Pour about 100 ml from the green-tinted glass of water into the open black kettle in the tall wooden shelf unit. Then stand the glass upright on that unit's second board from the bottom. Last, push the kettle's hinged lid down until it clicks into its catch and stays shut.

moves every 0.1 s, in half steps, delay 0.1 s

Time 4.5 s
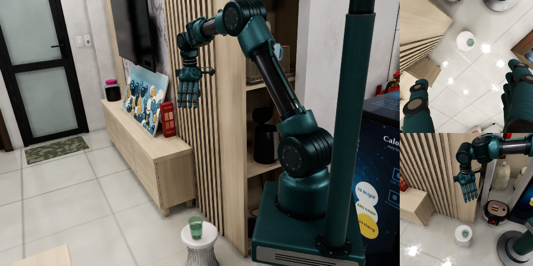C523 R486606592500600500471500404126t500424645i535574647m512574647r488574647l465574647

hold
R500508500500504500500
R499520498499512503500
R498536497498522504500
R497548495496530505500
R497558495497536507500
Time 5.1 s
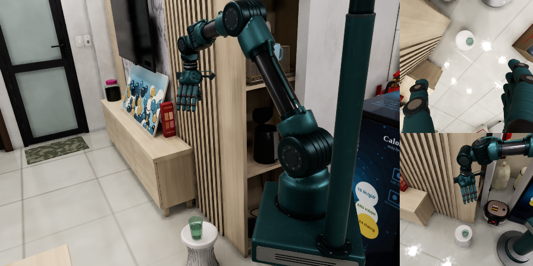C523 R486611591498600499461499408126t500424645i535574647m512574647r488574647l465574647

R497564492495540508500
R497564492494540509500
R496564493494540509500
R496564493495538510500
R496564493493538511500
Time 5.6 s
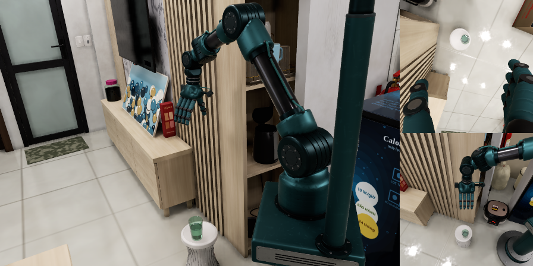C523 R485626590491600497433492426126t500424645i535574647m512574647r488574647l465574647

R497564492492538510500
R496564493492538510500
R496564493490538511500
R498562494491540513500
R497562492491538513500
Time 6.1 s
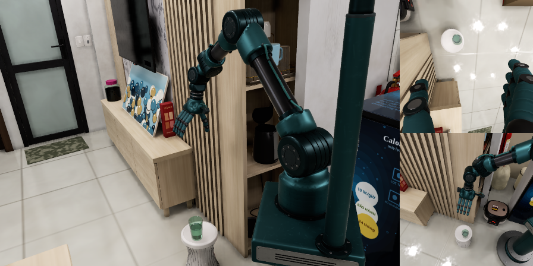C523 R484642588481598494414481453126t500424645i535574647m512574647r488574647l465574647

R497562492491538513500
R497564492489538512500
R496562493490538514500
R496562493490536514500
R498562494491536513500
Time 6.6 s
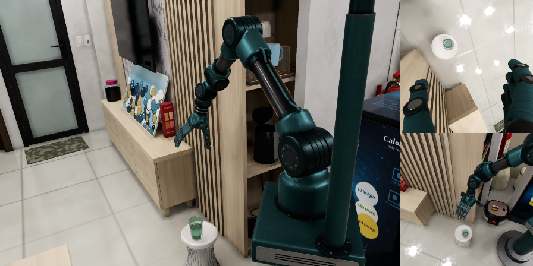C523 R482658586469595494406468486126t500424645i535574647m512574647r488574647l465574647

R497562492489538512500
R497562492489538512500
R497562492490538514500
R497562492490536514500
R497562492490536514500
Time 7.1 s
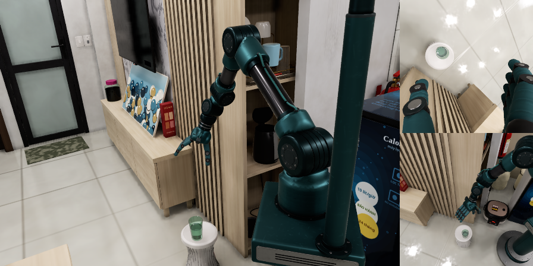C523 R482673584458591498411459520126t500424645i535574647m512574647r488574647l465574647

R497562492490536514500
R497560492490538514500
R498560494488538515500
R498560494488536515500
R500562493490536514500
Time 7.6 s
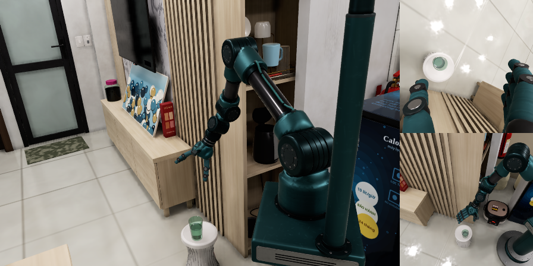C523 R481689583448585504428453551126t500424645i535574647m512574647r488574647l465574647

R499560491490536514500
R499562491488536515500
R500560493488536515500
R500560493488536515500
R502560492489536516500
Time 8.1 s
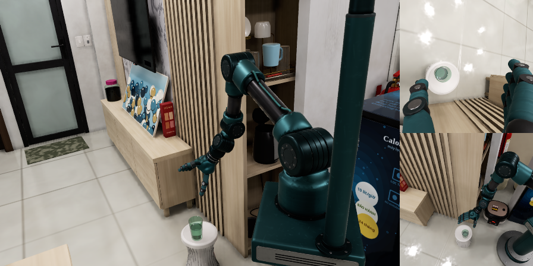C523 R480704581441579513453452574126t500424645i535574647m512574647r488574647l465574647

R502560492489536516500
R503560493489536516500
R503560493488536515500
R503558493488536515500
R505558492487536517500
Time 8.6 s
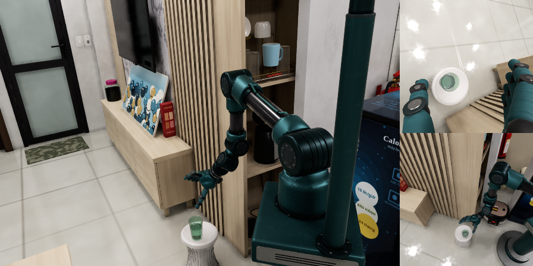C523 R481719580436573525485457589126t500424645i535574647m512574647r488574647l465574647

R507558493487536517500
R508560495487534517500
R508558495487534517500
R510558494487534520500
R512556493485534521500
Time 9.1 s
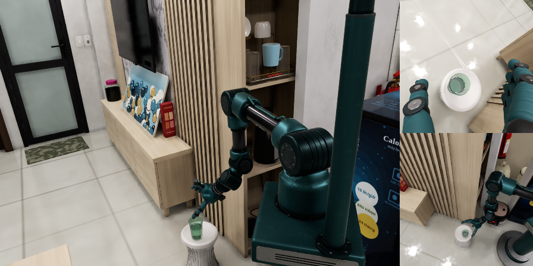C523 R483733578435567536518468593126t500424645i535574647m512574647r488574647l465574647

R513558494485532521500
R514556496485530521500
R517554497483530522500
R518550498483530522500
R517548497484526520500
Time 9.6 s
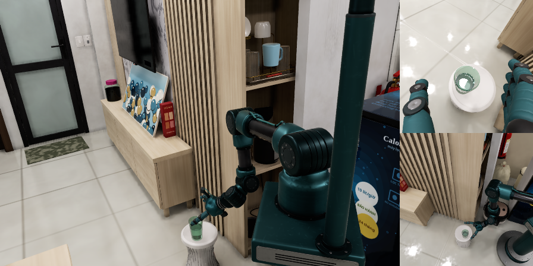C523 R486746577435561545547487587126t500424645i535574647m512574647r488574647l465574647

R515538498487520517500
R511526498491514513500
R506514498495510508500
R502506499
hold
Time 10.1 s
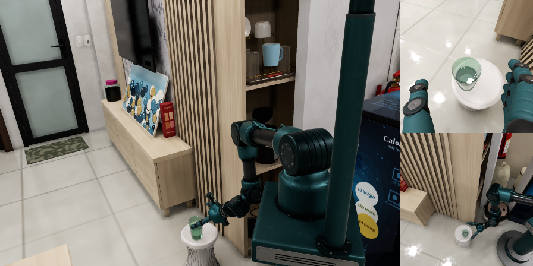C523 R489754577435558549560500580126t500424645i535574647m512574647r488574647l465574647

hold
R498502501
R495514503t500503500i500496500m500496500r500496500l500496500
R488530507t500505500i500495500m500495500r500495500l500495500
R483548511
R478558514t500504500i500496500m500496500r500496500l500496500
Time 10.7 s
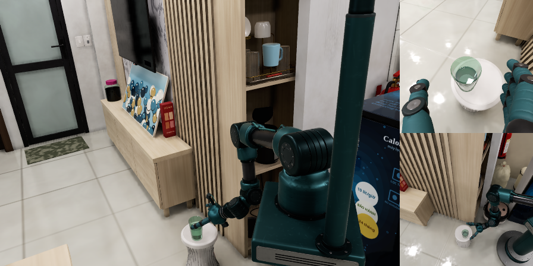C523 R488756578435557549560500580125t500427645i535570647m512570647r488570647l465570647

R477558517500500500500t500503500i500496500m500496500r500496500l500496500
R476552515t500503500i500496500m500496500r500496500l500496500
R481544515i500496500m500496500r500496500l500496500
R480538513t500503499i500496499m500496499r500496499l500496499
R481534515t500503499i500496499m500496499r500496499l500496499
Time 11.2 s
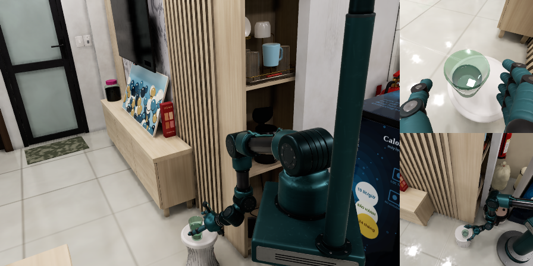C523 R482770581434557549560500580114t500432645i535564647m512564647r488564647l465564647

R481532515t500503500i500496500m500496500r500496500l500496500
R484526512t500503500i500495500m500495500r500495500l500495500
R486520509t500504500i500494500m500494500r500494500l500494500
Rt500504500
R497504502t500504499i500495500m500495500r500495500l500495500
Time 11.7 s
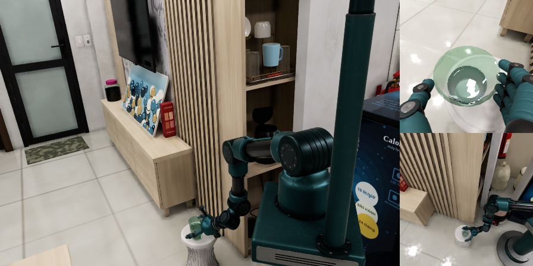C523 R478777585434557549560500580104t500435645i535557647m512557647r488557647l465557647

Rt500504499i500494500m500494500r500494500l500494500
R500500500t500504499i500494500m500494500r500494500l500494500
Rt500505500i500494500m500494500r500494500l500494500
Rt500506500i500494500m500494500r500494500l500494500
Rt500506500i500494500m500494500r500494500l500494500
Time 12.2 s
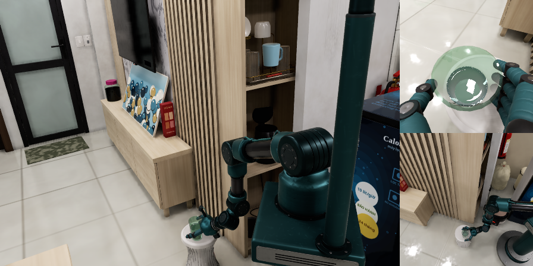C523 R478778585434557549560500580090t500441644i535549646m512549646r488549646l465549646

Rt500506500i500495500m500495500r500495500l500495500
Rt500506500i500495500m500495500r500495500l500495500
Rt500506500i500495500m500495500r500495500l500495500
Rt500507500i500495500m500495500r500495500l500495500
Rt500507500i500495500m500495500r500495500l500495500
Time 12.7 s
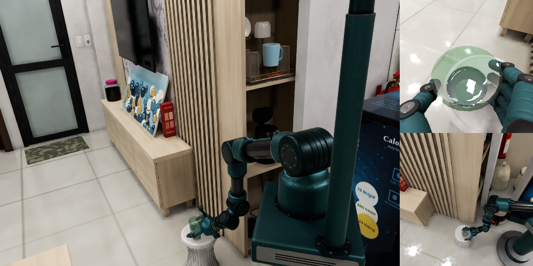C523 R478778585434557549560500580077t500447644i535542646m512542646r488542646l465542646

Rt500506500i500495500m500495500r500495500l500495500
Rt500506500i500495500m500495500r500495500l500495500
Rt500505500i500495500m500495500r500495500l500495500
Rt500505500i500495500m500495500r500501500l500495500
Rt500505500i500495500m500495500r500501500l500495500
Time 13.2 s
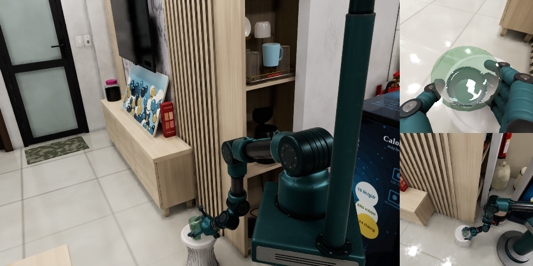C523 R478778585434557549560500580063t500454644i535535646m512535646r488536646l465535646

Rt500505500i500495500m500501500l500495500
Rt500505500i500495500m500501500l500495500
Rt500505500i500495500l500501500
Rt500499500i500495500l500501500
Rt500499500i500495500
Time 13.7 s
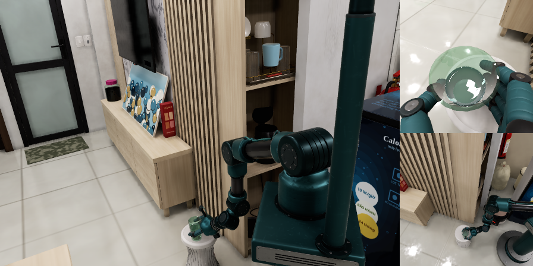C523 R478778585434557549560500580059t500459644i535528646m512534647r488537646l465532647

Rt500505500i500499500m500498500r500498500l500496500
Rt500516498i500496499m500494500r500494500l500493499
Rt500526495i500493498m500491499r500491499l500490498
R500494500t500526494i500491498m500491499r500491499l500490498
R503484501499502498500t500526494i500490498m500489498r500490499l500488498
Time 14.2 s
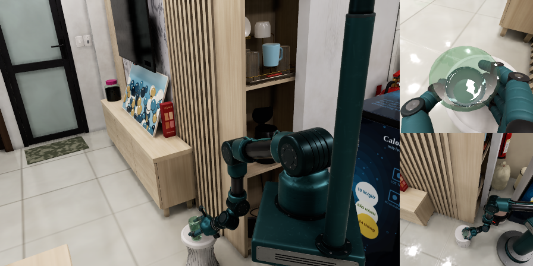C523 R478778585434557549560500580055t500461644i535527647m512533647r488535647l465531647

R504466502499504498500m500488498
R507450503498504497500t500525494r500489498l500488498
R511434502496506498500
R515422505496508498500
R520412506499512498500
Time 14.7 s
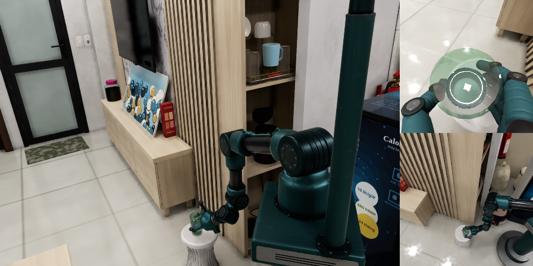C523 R479769585437559550562500578054t500462644i535524646m512533647r488535647l465531647

R527402509500514500500
R534394509500514500500
R540390510500514500500
R544390510500514500500
R550390511500514500500i500495499r500489498
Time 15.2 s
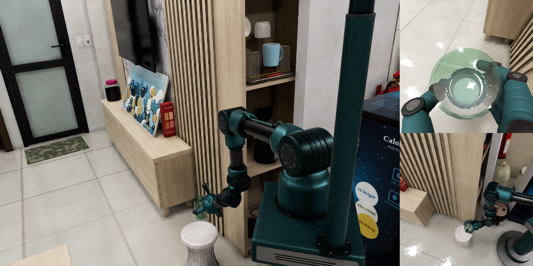C523 R486744587443560556571500571054t500462644i535523646m512533647r488535647l465531647

R551392510500514500500
R557392511500514500500
R559398510500514500500
R566400510500514500500
R567404509500514500500
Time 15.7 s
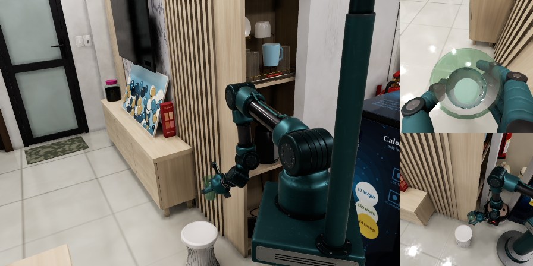C523 R500718590451560563579500562054t500462644i535523646m512533647r488535647l465531647

R575406510500514500500
R578410507500514500500
R584414506500514500500
R586420505500514500500
R590424504500514500500
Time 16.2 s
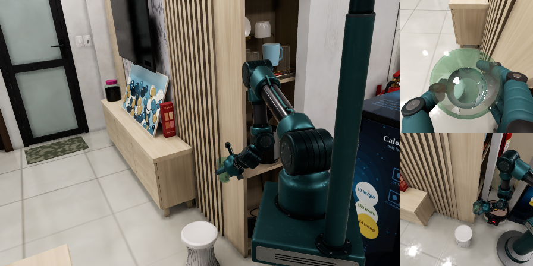C523 R519695591459560568586500552054t500462644i535523646m512533647r488535647l465531647

R594428507500516500500
R597432512500516500500
R599436518501514502500
R600440527500510500500
R598442539500506500500
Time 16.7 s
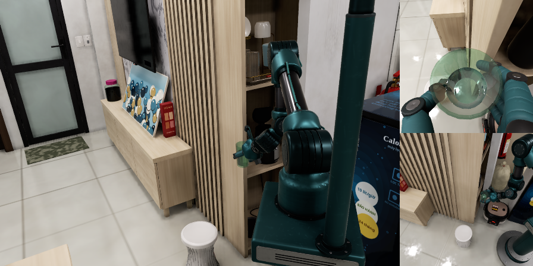C523 R542677594468560573592500540054t500462644i535523646m512533647r488535647l465531647

R591446551500504500500
R582452562
R564458571
R546466573
R530474566
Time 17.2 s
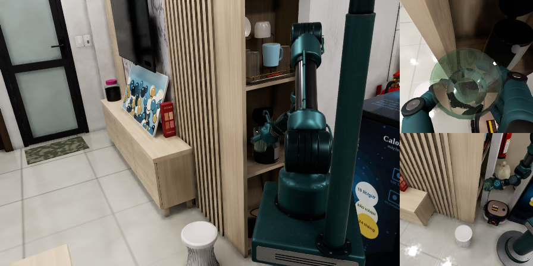C523 R564665607470560574593501537054t500462644i535523646m512533647r488535647l465531647

R519482552
R510488534
R505494518
hold
R501498502
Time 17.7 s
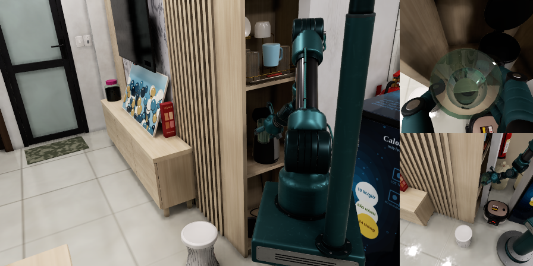C523 R569661619470560574593501537054t500462644i535523646m512533647r488535647l465531647

hold
hold
R498500511498500501500
R495498527493502504500
R492498548489504509500
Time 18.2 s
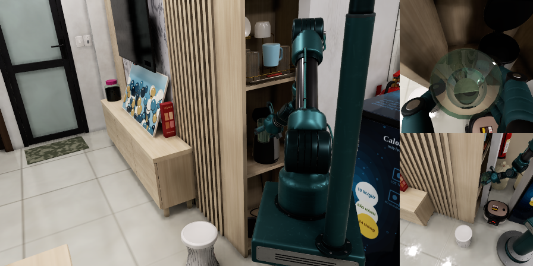C523 R569661619470560574593501537054t500462644i535523646m512533647r488535647l465531647

R491494560485506517500
R490496566482510523500
R489496564480512529500
R489496557480512532500
R491496553479512534500
